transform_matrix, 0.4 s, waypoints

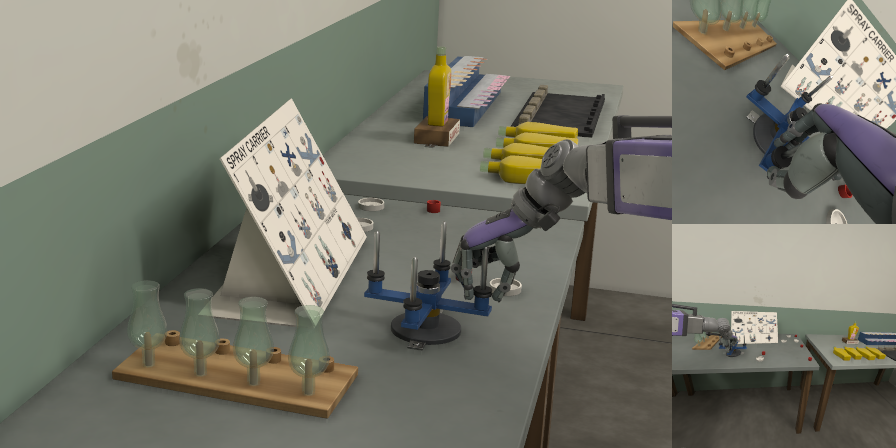R 471 -388 80, 0 -1 -100, 100 0 0, 27, tips 15 26 122, 24 67 123, 7 68 123, -8 29 65, -17 31 57. Base. Camera 240 1141 720, 27 -90 -33, -95 -30 2
matrix: 0.001 1.000 -0.002 0.471 1.000 -0.001 -0.006 -0.388 -0.006 -0.002 -1.000 0.080; gripper: 0.027; thumb: 0.015 0.026 0.122; index: 0.024 0.067 0.123; middle: 0.007 0.068 0.123; ring: -0.008 0.029 0.065; little: -0.017 0.031 0.057
base: 0.000 0.000 0.000

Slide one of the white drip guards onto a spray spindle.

matrix: 0.001 1.000 0.005 0.471 1.000 -0.001 0.000 -0.388 0.000 0.005 -1.000 0.097; gripper: 0.038; thumb: 0.015 0.020 0.122; index: 0.024 0.073 0.123; middle: 0.007 0.074 0.123; ring: -0.009 0.030 0.074; little: -0.017 0.031 0.065
base: 0.000 0.000 0.001
